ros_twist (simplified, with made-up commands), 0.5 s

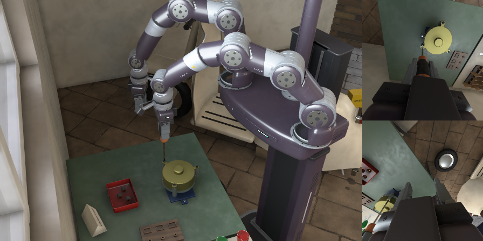R 340 -430 201, 0 0 -100, -66 -76 0, 60. L 382 -191 250, -1 -1 -100, 30 95 -1, 30. Base. Camera 979 790 1246, -44 -64 -63, -83 56 0

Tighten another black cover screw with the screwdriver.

right_twist: {linear: {x: 0.000, y: 0.000, z: 0.000}, angular: {x: 0.00, y: 0.00, z: 0.00}}
right_gripper: {position: 0.060}
left_twist: {linear: {x: -0.004, y: -0.002, z: -0.001}, angular: {x: 0.00, y: 0.01, z: 2.19}}
left_gripper: {position: 0.020}
cmd_vel: {linear: {x: 0.000, y: 0.000}, angular: {z: 0.000}}
